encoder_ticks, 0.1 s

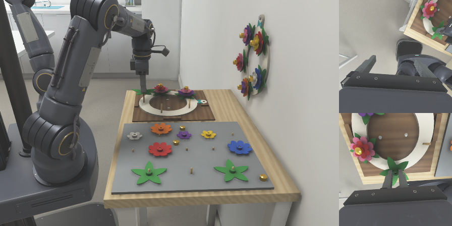R joints -40 35 6 88 -18 72 71, 390 58 75, 0 0 -100, -31 -95 0, 16. L joints -17 -11 -2 91 -20 104 10, 299 279 251, 0 0 -100, 0 -100 0, 110. Torso joints 401. Base. Camera 127 -875 473, 33 82 -47, 93 -37 1
1598,2447,2114,3053,1841,2869,2854,16,1859,1928,2025,3079,1816,3236,2166,110,401,0,0,2048

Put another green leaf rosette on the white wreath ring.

1598,2448,2114,3059,1840,2862,2856,16,1859,1928,2025,3078,1816,3236,2166,110,401,0,0,2048
